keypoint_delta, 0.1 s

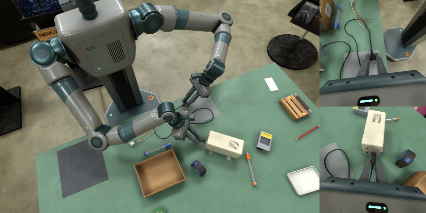R 116 915 294, 54 82 -19, -34 0 -94, 19. L 78 925 506, -50 84 -23, -41 0 91, 22. Base. Camera 957, -7 88 47, 100 8 0

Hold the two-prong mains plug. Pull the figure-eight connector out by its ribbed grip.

R499453500494501481507500517 L517457499508500480490500519 B500500500
